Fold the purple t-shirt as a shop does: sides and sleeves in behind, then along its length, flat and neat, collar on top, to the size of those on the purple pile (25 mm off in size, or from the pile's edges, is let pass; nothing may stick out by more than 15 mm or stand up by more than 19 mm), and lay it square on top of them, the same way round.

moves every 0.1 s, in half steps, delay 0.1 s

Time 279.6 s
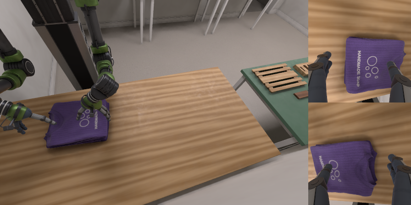C558 R371674318520597487404517478126t500425645i512574646m488574646e322658398 L434674332486597480403483484126t500575645i512426647m488426646e432656421

hold
hold
R499496502 L499496502
R499488502e501488498 L499486502e501488498
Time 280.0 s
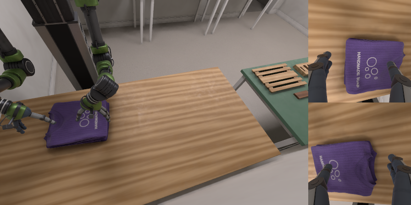C558 R370674318520597486404517478126t500425645i512574646m488574646e322659398 L434674331487597480403483484126t500575645i512426647m488426646e433655420

R499472502e501472498 L499472502e501472498
R499458502e501458498 L499458502e501456498
R501446503e502450497 L500446504e502450497
R501438503e502448492 L500438504e503448495
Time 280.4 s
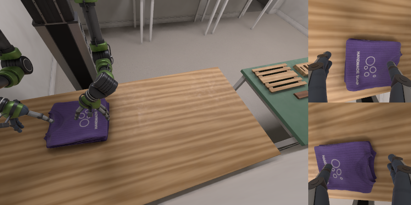C558 R370667318520597486404517478126t500425645i512574646m488574646e322652398 L434667331487597480403483484126t500575645i512426647m488426646e433649420

R501440503e501450494 L499440502e503448495
R499446502e500450496 L500446500e502450497
R499452502e501450498 L499450502e502450497
R499452502e501450498 L499450502e501450498
